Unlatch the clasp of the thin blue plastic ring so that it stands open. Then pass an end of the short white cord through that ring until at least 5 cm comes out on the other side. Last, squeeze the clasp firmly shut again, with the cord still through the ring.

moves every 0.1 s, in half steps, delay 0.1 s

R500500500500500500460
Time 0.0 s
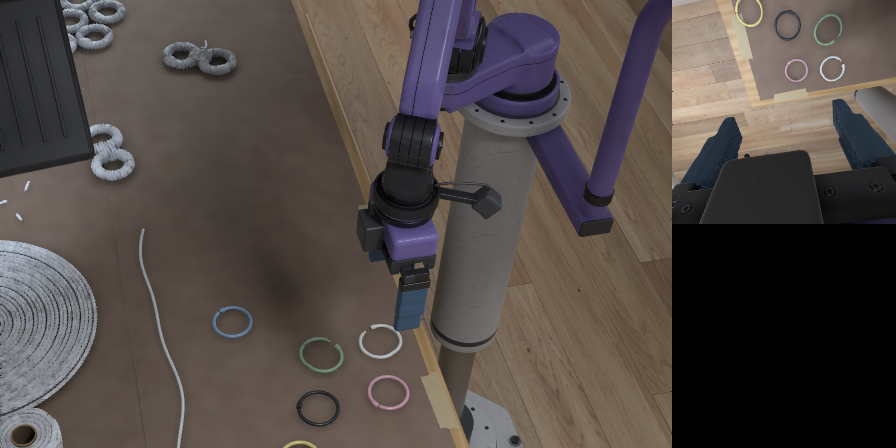C546 R527738458500600500476500597094e539641511

R491508506499490502460
R476520518498472507460
R460532530496458509500
R450540539495448512460
R441548545494440510460
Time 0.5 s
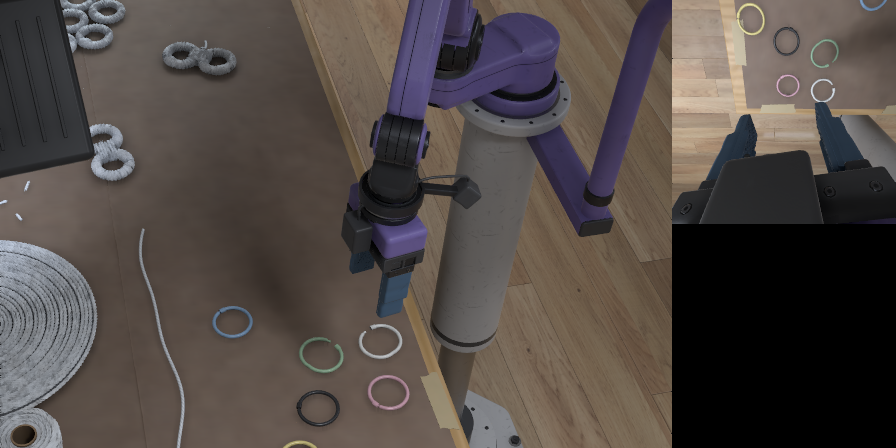C546 R519745464494600496449500586054e536642513

R436552548494436510460
R436550548492434508470
R441546545491436506500
R444544540493440506500e447524529
R453538536493446504500e449530535
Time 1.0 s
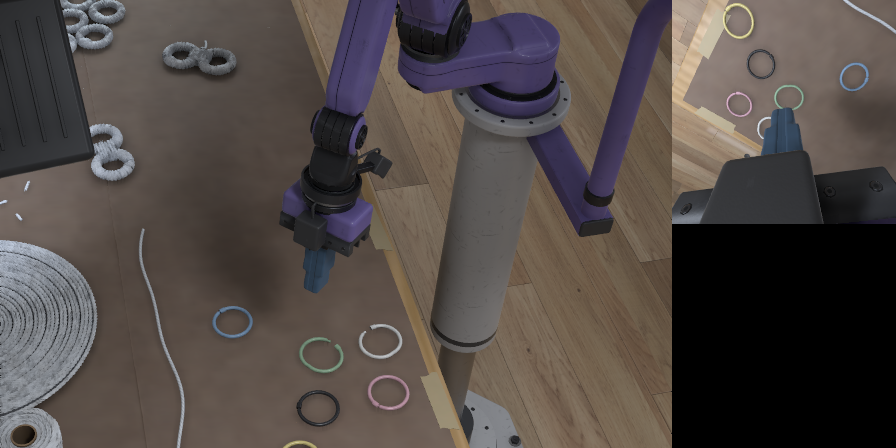C546 R502758476493599485409500542000e523646518

R459532533492450502500e458530537
R460530530494454501500e461532536
R462532530494454501500
R462534530492454502500
R460536530492454500500
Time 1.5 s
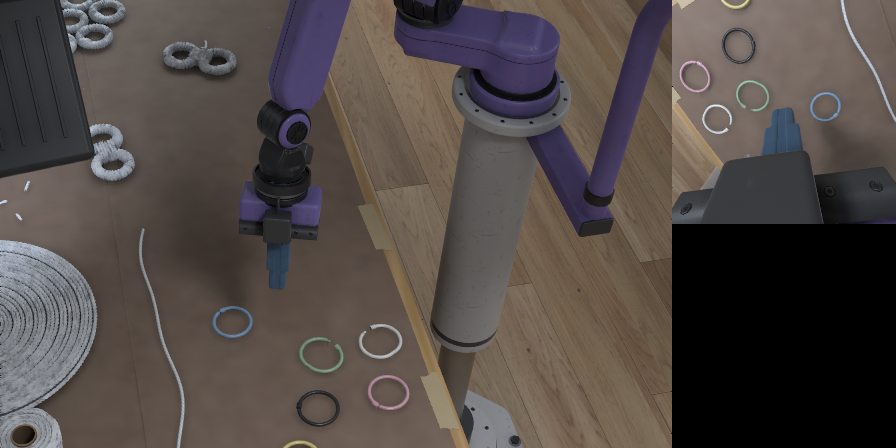C546 R492768485500597477400500499000e512655528

R458542531492452500500
R453554534491446498500
R457562533491442498500
R467560526489444497500
R479554517491452496500
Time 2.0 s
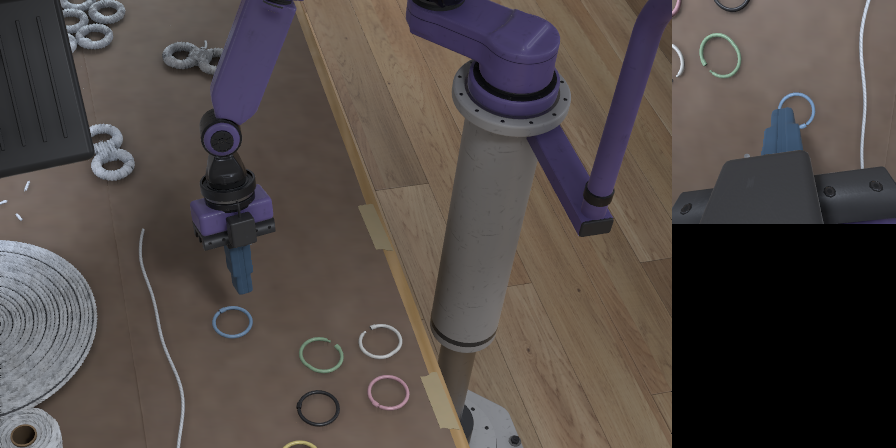C546 R481783493516595472413501451000e499672534

R488546509496466499500
R495534503498480500500
R500516500500490500500
hold
hold
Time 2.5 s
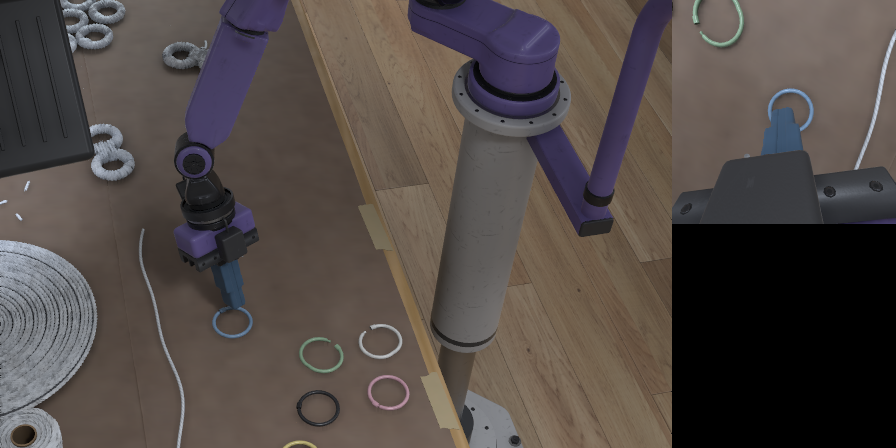C546 R479790494522594474423500436000e494680533

hold
R498508499
R497518495
R497524495
R497524495
R497520497
